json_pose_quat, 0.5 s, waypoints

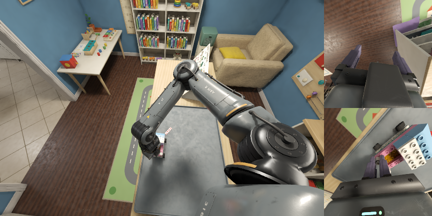R 332 -153 103, 0 0 -100, -4 -100 0, 14. L 207 611 97, 0 0 -100, 0 -100 0, 94. Base. Head -55 58. Camera 200 -57 832, 31 -44 -85, -82 -58 0
{"right": {"position": [0.332, -0.153, 0.103], "rotation": [0.000, -1.000, 0.019, 0.001], "gripper": 0.014}, "left": {"position": [0.207, 0.611, 0.097], "rotation": [0.000, 1.000, 0.000, 0.000], "gripper": 0.094}, "base": [0.000, 0.000, 0.000], "head": [-0.958, 1.007]}

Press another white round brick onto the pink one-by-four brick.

{"right": {"position": [0.332, -0.152, 0.098], "gripper": 0.000}, "left": {"position": [0.207, 0.611, 0.098]}}
